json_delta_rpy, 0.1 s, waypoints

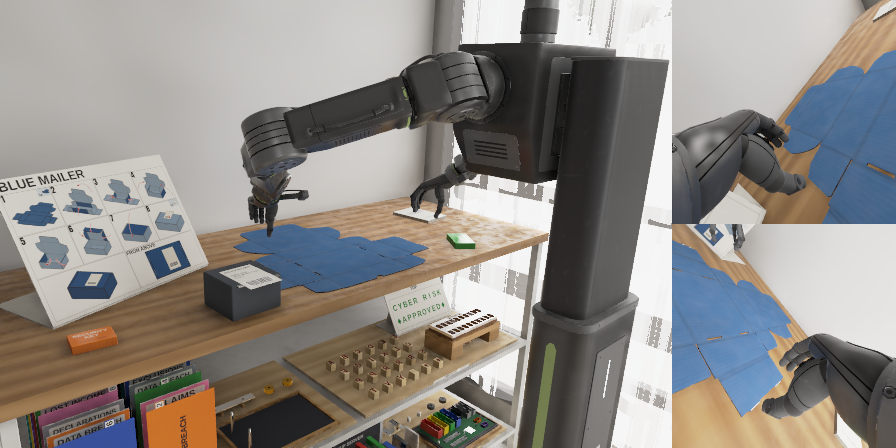R 440 -174 110, 14 8 -99, 91 39 16, 48, tips 13 8 105, 17 68 105, 3 69 105, -10 68 102, -23 71 92. L 586 247 104, 24 -10 -97, -88 39 -26, 48, tips 13 -8 105, 18 -68 105, 3 -69 105, -10 -68 102, -22 -69 93. Base. Camera -535 965 487, 74 -62 -27, -64 -77 2

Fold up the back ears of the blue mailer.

{"right": {"position": {"x": -0.7, "y": 18.2, "z": -6.5}, "rotation": {"roll": 0.4, "pitch": -1.1, "yaw": 3.0}, "grip": 0.53, "thumb": {"thumb_x": 0.0, "thumb_y": 2.9, "thumb_z": 0.0}, "index": {"index_x": 0.0, "index_y": -2.9, "index_z": 0.0}, "middle": {"middle_x": 0.0, "middle_y": -3.5, "middle_z": 0.0}, "ring": {"ring_x": 0.0, "ring_y": -3.2, "ring_z": 0.0}, "little": {"little_x": 0.0, "little_y": -2.6, "little_z": 0.0}}, "left": {"position": {"x": 7.2, "y": 2.7, "z": -6.7}, "rotation": {"roll": 0.3, "pitch": 0.2, "yaw": -2.9}, "grip": 0.53, "thumb": {"thumb_x": 0.0, "thumb_y": -2.9, "thumb_z": 0.0}, "index": {"index_x": 0.0, "index_y": 3.8, "index_z": 0.0}, "middle": {"middle_x": 0.0, "middle_y": 3.5, "middle_z": 0.0}, "ring": {"ring_x": 0.0, "ring_y": 3.3, "ring_z": 0.0}, "little": {"little_x": -0.8, "little_y": -2.4, "little_z": -1.4}}, "base": {"forward": 0.1, "left": -0.4, "turn_left": 0.0}}
